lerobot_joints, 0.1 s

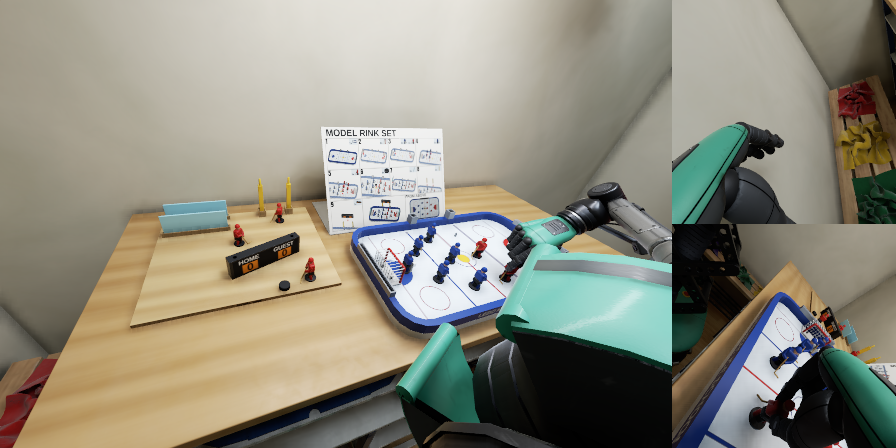R joints 111 118 -100 47 127 -111 -130, 104 -697 66, 24 7 -97, 43 89 17, 3, tips 14 33 124, 16 57 125, 7 45 63, -10 43 56, -22 42 51. L joints -36 61 87 127 89 -96 7, 313 465 232, 0 0 -100, -100 0 0, 96, tips 15 12 123, 21 -106 124, 4 -106 125, -13 -107 122, -28 -104 102. Torso joints 230. Base. Head -46 29. Camera 125 -63 439, 54 -63 -56, -71 -70 10
{"right_j1.pos": 110.6, "right_j2.pos": 117.8, "right_j3.pos": -99.8, "right_j4.pos": 46.9, "right_j5.pos": 126.7, "right_j6.pos": -111.5, "right_j7.pos": -129.7, "right_grip.pos": 3, "right_thumb_x.pos": 13.6, "right_thumb_y.pos": 33.4, "right_thumb_z.pos": 123.9, "right_index_x.pos": 16.0, "right_index_y.pos": 57.2, "right_index_z.pos": 125.1, "right_middle_x.pos": 6.8, "right_middle_y.pos": 45.1, "right_middle_z.pos": 62.6, "right_ring_x.pos": -10.5, "right_ring_y.pos": 43.3, "right_ring_z.pos": 55.7, "right_little_x.pos": -21.7, "right_little_y.pos": 41.7, "right_little_z.pos": 50.8, "left_j1.pos": -36.1, "left_j2.pos": 60.8, "left_j3.pos": 87.1, "left_j4.pos": 126.5, "left_j5.pos": 89.5, "left_j6.pos": -96.4, "left_j7.pos": 7.4, "left_grip.pos": 100, "left_thumb_x.pos": 15.0, "left_thumb_y.pos": 12.0, "left_thumb_z.pos": 123.1, "left_index_x.pos": 21.1, "left_index_y.pos": -105.7, "left_index_z.pos": 124.2, "left_middle_x.pos": 4.0, "left_middle_y.pos": -106.2, "left_middle_z.pos": 125.3, "left_ring_x.pos": -12.5, "left_ring_y.pos": -106.9, "left_ring_z.pos": 121.5, "left_little_x.pos": -28.2, "left_little_y.pos": -104.4, "left_little_z.pos": 102.2, "t1.pos": 229.8, "forward.pos": 0.0, "left.pos": 0.0, "turn_left.pos": 0.0, "pan.pos": -45.8, "tilt.pos": 28.7}

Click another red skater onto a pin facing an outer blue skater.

{"right_j1.pos": 110.0, "right_j2.pos": 118.2, "right_j3.pos": -98.5, "right_j4.pos": 47.9, "right_j5.pos": 126.4, "right_j6.pos": -111.7, "right_j7.pos": -128.7, "right_grip.pos": 0, "right_thumb_x.pos": 17.0, "right_thumb_y.pos": 46.4, "right_thumb_z.pos": 120.2, "right_index_x.pos": 17.5, "right_index_y.pos": 45.3, "right_index_z.pos": 121.2, "right_middle_x.pos": 6.7, "right_middle_y.pos": 45.2, "right_middle_z.pos": 63.2, "right_ring_x.pos": -10.7, "right_ring_y.pos": 43.7, "right_ring_z.pos": 55.3, "right_little_x.pos": -21.3, "right_little_y.pos": 41.7, "right_little_z.pos": 50.9, "left_j1.pos": -36.1, "left_j2.pos": 60.8, "left_j3.pos": 87.2, "left_j4.pos": 126.5, "left_j5.pos": 89.5, "left_j6.pos": -96.5, "left_j7.pos": 7.4, "left_grip.pos": 100, "left_thumb_x.pos": 15.0, "left_thumb_y.pos": 12.0, "left_thumb_z.pos": 123.1, "left_index_x.pos": 21.1, "left_index_y.pos": -105.7, "left_index_z.pos": 124.2, "left_middle_x.pos": 4.0, "left_middle_y.pos": -106.2, "left_middle_z.pos": 125.3, "left_ring_x.pos": -12.5, "left_ring_y.pos": -106.9, "left_ring_z.pos": 121.5, "left_little_x.pos": -28.2, "left_little_y.pos": -104.4, "left_little_z.pos": 102.2, "t1.pos": 229.5, "forward.pos": 0.1, "left.pos": 0.1, "turn_left.pos": 0.0, "pan.pos": -45.6, "tilt.pos": 28.6}
